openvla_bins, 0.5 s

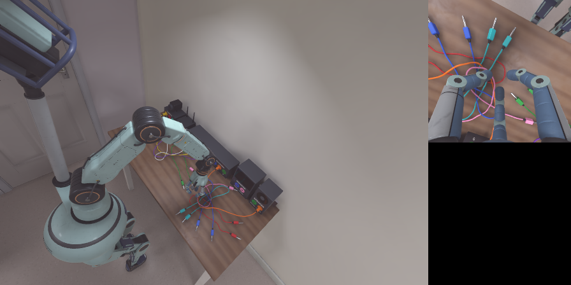R -107 273 1075, -29 81 52, -62 -57 54, 30, tips 0 -23 147, 20 11 146, -19 11 146. Base. Camera 1889, 18 -67 -72

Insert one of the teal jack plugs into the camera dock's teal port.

128 163 117 128 59 123 53 128 128 128 128 128 128 128 128 128 128 128 128
